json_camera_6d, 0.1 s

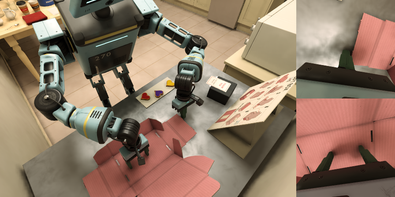R -42 267 740, 13 72 68, -78 50 -38, 80. L 183 89 879, 11 77 63, -81 44 -39, 0. Base. Camera 1555, -3 -64 -77
{"right": {"position": [-0.042, 0.267, 0.740], "rotation": [0.612, 0.484, -0.625, -0.780, 0.497, -0.380], "gripper": 0.080}, "left": {"position": [0.183, 0.089, 0.879], "rotation": [0.574, 0.465, -0.674, -0.811, 0.437, -0.389], "gripper": 0.000}, "base": [0.000, 0.000, 0.000]}

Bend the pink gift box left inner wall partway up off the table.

{"right": {"position": [-0.042, 0.275, 0.753], "rotation": [0.614, 0.489, -0.619, -0.780, 0.498, -0.380], "gripper": 0.080}, "left": {"position": [0.175, 0.093, 0.873], "rotation": [0.579, 0.462, -0.672, -0.814, 0.383, -0.438], "gripper": 0.004}, "base": [0.000, 0.000, 0.000]}
